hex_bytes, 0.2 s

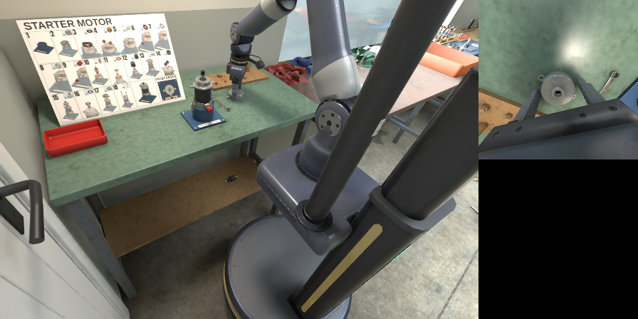R 33 480 904, -1 100 0, -20 0 -98, 76. Base. Camera 1353, 6 69 72, 100 -9 0

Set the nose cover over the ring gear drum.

7FD8018398008008004FC800800800
